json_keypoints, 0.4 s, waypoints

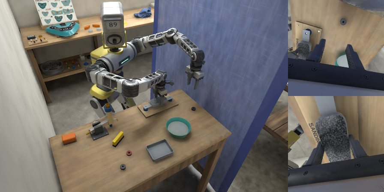R 372 27 877, -1 -2 -100, 90 -44 0, 57. L 557 118 1030, 0 0 -100, 92 -39 0, 50. Base. Camera 870 -920 1801, -42 64 -64, 83 55 1
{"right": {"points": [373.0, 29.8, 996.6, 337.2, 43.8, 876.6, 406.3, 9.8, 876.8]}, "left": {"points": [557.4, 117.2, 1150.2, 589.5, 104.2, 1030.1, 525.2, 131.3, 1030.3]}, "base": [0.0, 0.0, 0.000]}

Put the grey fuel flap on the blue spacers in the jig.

{"right": {"points": [373.7, 29.3, 987.3, 342.5, 41.2, 867.3, 402.6, 11.6, 867.5]}, "left": {"points": [557.3, 117.4, 1150.1, 589.4, 104.4, 1030.1, 525.0, 131.4, 1030.2]}}
